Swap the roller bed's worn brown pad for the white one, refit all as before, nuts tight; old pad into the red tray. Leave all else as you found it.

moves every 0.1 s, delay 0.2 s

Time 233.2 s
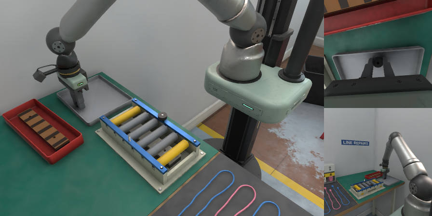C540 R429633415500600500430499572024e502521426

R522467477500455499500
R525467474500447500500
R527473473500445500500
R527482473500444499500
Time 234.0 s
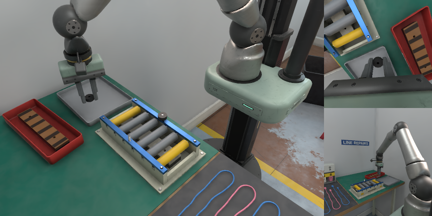C540 R448613394500600501419500441024e516507432

R526500473500444499500
R526500472499444500500
R527500472499444500500
R527500473500444499500
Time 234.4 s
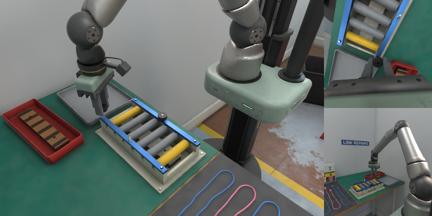C540 R460613382500600501492501400024e517506433

R527503473500445499500
R526505473500446500500e484511506
R522506478500455500500e472519516
R515505485500468499500e463527522
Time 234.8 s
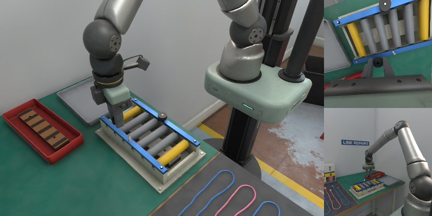C540 R472614369500600501571500429024e513509434

R507503491499483499500e474520516
Re491508506
hold
R501500500
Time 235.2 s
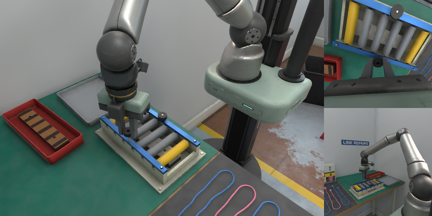C540 R477616364500600500593500463024e503516440

hold
Re497502502
R500501500
R500503500e494506503
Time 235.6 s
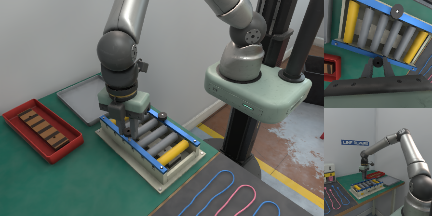C540 R478616363500600500593500463024e503517440

R500504500e493507504
R499505500e493507503
R500504500e493507503
R500504500e494507503
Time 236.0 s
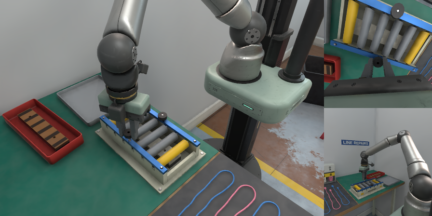C540 R478618364500600500593500463024e500519442

R500504500e494506503
R500504500e496505501
R500504500e498502500
Re499501500
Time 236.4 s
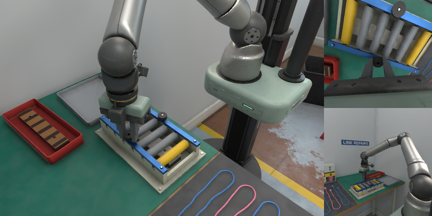C540 R478619363500600500593500463024e498522443

hold
hold
R500501500500524501500
R501501500500549501500
R501501500500558500500
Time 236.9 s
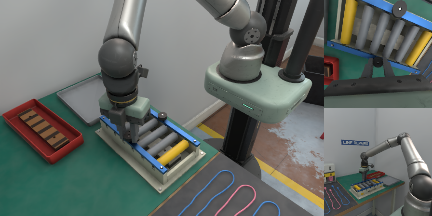C540 R478620363500600500591500458024e499521442

R501501500500558500500
R501501500501558500500
R501501500501558500500
R501501500500558500500
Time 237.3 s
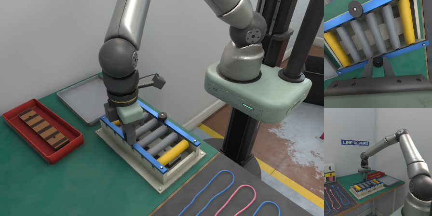C540 R478620363500600500515500401024e506514436

R501501500500558500500e513492488
R501501500501558500500
R501501500500558500500
R501501500500558500500
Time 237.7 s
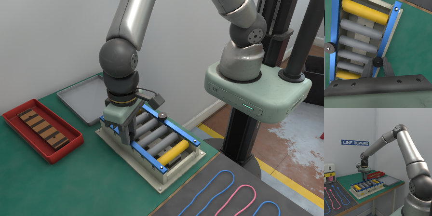C540 R478620363500600500441500419024e512510430

R501501500500558500500
R501501500500558500500
R501501500500558500500
R501501500500558500500
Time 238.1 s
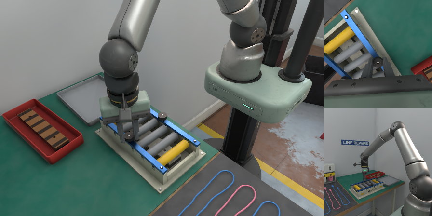C540 R478620363500600500400500496024e519508424

R501501500500558500500
R501501500500558500500
R501501500500558500500
R501501500500558500500e509499491
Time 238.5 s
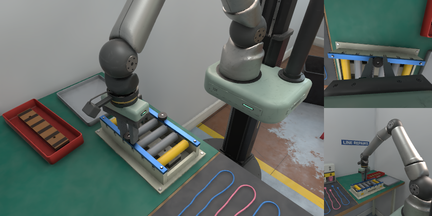C540 R478620363500600500434500575024e525506418

R501501500500558500500
R501501500500558500500
R501501500500558500500
R501501500500558500500
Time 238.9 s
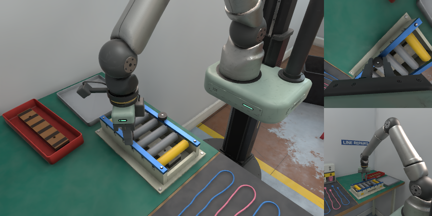C540 R478620363500600500518500598024e529506413

R501501500500558501500
R501501500500558501500
R501501500500558500500
R501501500500558500500
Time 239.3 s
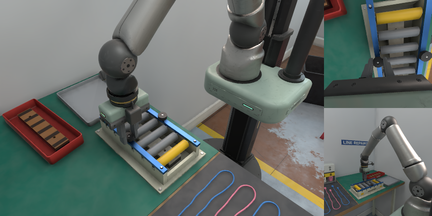C540 R478620363500600500588500547024e534506408

R501501500500558501500
R501501500500558501500
R501501500500554500500
R501501500500533500500
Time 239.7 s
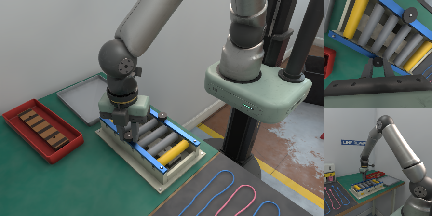C540 R478620363500600500592500460024e539507402

hold
hold
hold
R501501500500500500510
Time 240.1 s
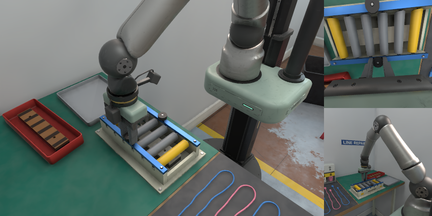C540 R478620363500600500569500427024e541508400

R501501500500500500508
hold
hold
R499500500500486500500e495498506
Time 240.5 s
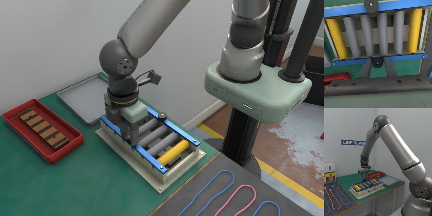C540 R478620363500600500568500427032e541508400

R499500500500462500500
R499499500500447500500
R500499500500442500500
R500500500500442500500
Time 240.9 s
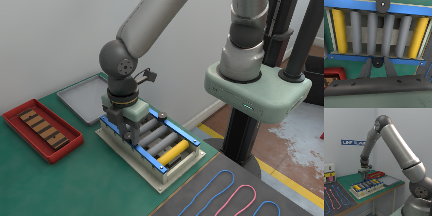C540 R478620364500600500591500458032e538507403

R500501500500442500500
R500500500500442500500
R500500500500442500500
R500500500500442500500
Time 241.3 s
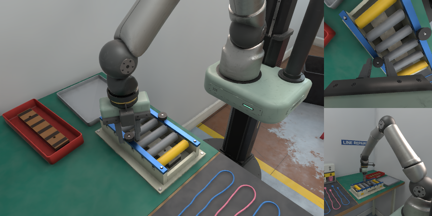C540 R478620363500600500589500545032e533506409

R500500500500442500500
R500500500500442500500e486500514
R500500500500442500500
R500500500500442500500
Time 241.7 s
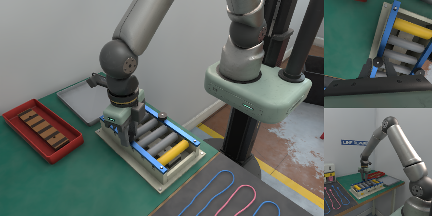C540 R478620363500600500521500598032e528506414

R501500500501442500500
R500500500501442500500
R500500500500442499500
R500500500500442499500
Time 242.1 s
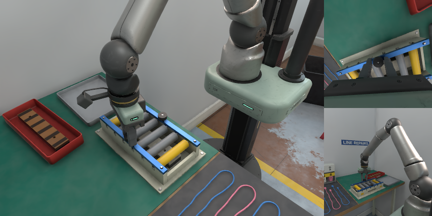C540 R478620363499600500436499577032e523506419

R500500500500442500500
R500500500500443500500
R500500501500442500500
R500501500500442500500e484507515
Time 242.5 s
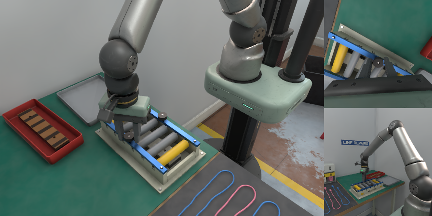C540 R478620363500600500400500498032e518508425

R500501500500442500500
R499500500500442500500
R500500500500442500500
R500500500500442500500
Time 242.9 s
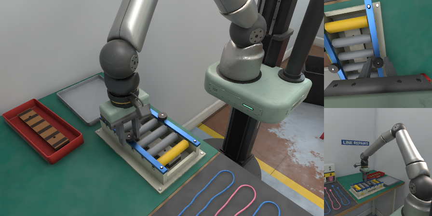C540 R478620364500600500439500421032e511511431

R500500500500443500500
R500500500500442500500
R500500500500442500500
R500500500500456500500e486512511
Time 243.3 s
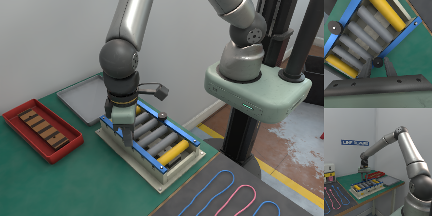C540 R478620363500600500523500403032e504516437

R500501500500479500500
R500501500500495500468
R501500500
hold
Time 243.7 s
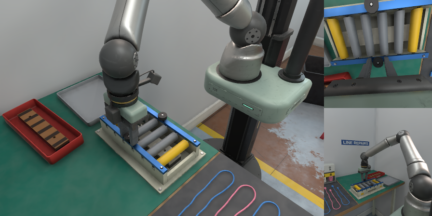C540 R478620364500600500569500428027e501519440

hold
R501500500500514500500
R501500500500537500500
R501500500500553500500
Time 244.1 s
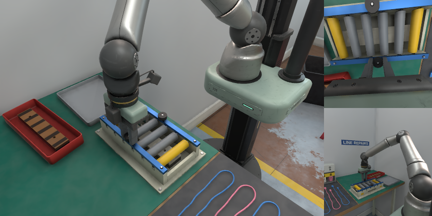C540 R478620364499600500562500422024e502518439

R501500500500558500500
R501500500500559500500
R501500500500559500500
R501500500500559500500
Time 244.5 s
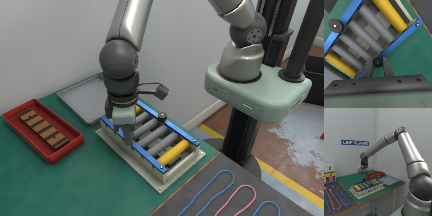C540 R478620363500600500483500401024e508513433

R501500500500559500500
R501500500500558500500
R501500500500558500500e512494490
R501500500500559500500
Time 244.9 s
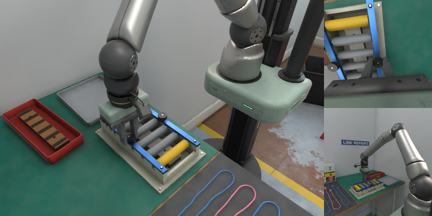C540 R478620363500600500407500462024e515509427

R501500500500559501500
R501500500500558501500
R501500500500558500500
R501500500500558500500
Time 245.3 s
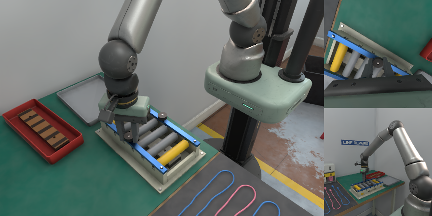C540 R478620363500600500408500539024e520507422

R501500500500559501500
R501500500500559500500
R501500500500558500500
R501500500500558500500
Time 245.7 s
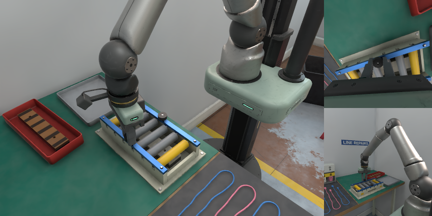C540 R478621363500600500473500596024e526506416

R501500500500558500500
R501500500500558500500e510500490
R501500500500559500500
R501500500500558500500
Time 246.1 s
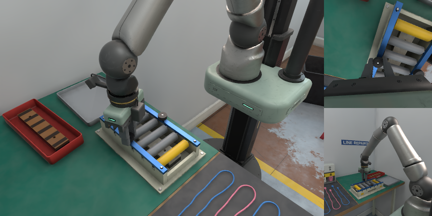C540 R478621364500600500559500581024e531506411

R501500500500558500500
R501500500500558500500
R501500500500558500500
R501500500500558500500
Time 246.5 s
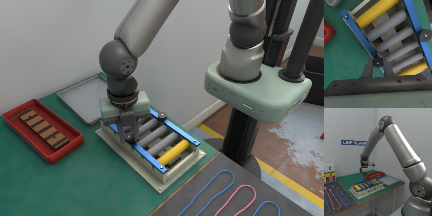C540 R478621364500600500600500494024e536507405

R501500500500558500500
R501499500500545500500e508502492
R501499500500521500500
R501499500500505500500
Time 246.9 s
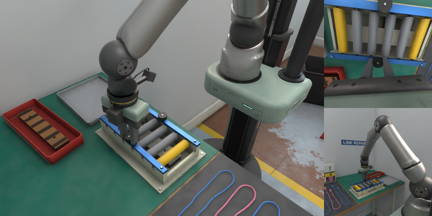C540 R478621364500600500572500431024e540508400

hold
hold
R501499500500499500510
R501499500500499500508
hold
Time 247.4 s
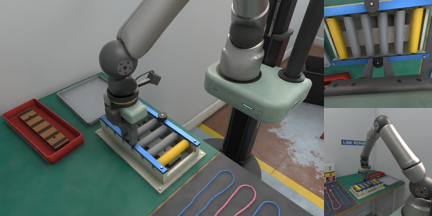C540 R478621364500600500568500427024e541508400

hold
R499501500500486500500
R499501500500463500500
R499500500500447500500
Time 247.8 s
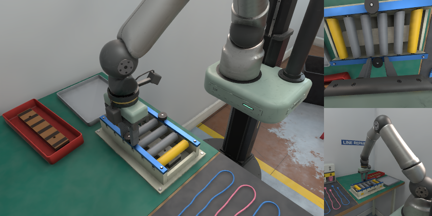C540 R478620363500600500571500430032e540508401

R500499500500442500500
R500499500500442500500
R500500500500442500500
R500501500500442500500
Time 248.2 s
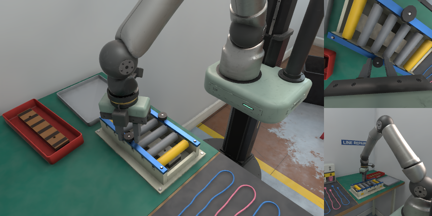C540 R478620363500600500600500502032e536506406

R500500500500442500500
R500500500500442500500
R500500500500442500500
R500500500501442500500e486501514
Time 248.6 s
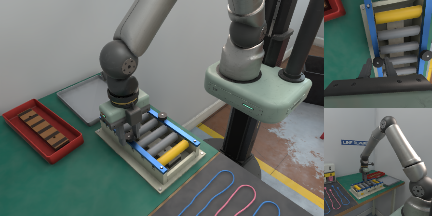C540 R478620363499600500561500579032e531506411

R500500500501442500500
R500500500500443499500
R500500500500442499500
R500500501500442500500
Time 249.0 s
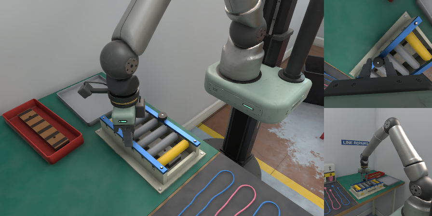C540 R478621363499600500476500597032e525506417

R500500500500442500500
R500500500500442500500
R500500500500442500500
R500500500500442500500
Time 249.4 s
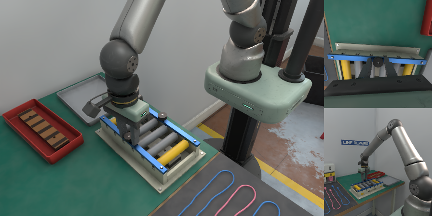C540 R478620363500600500405500531032e520507422

R500500500501443500500
R500500500501443500500
R500500500500442500500
R500500500500442499500e483509516
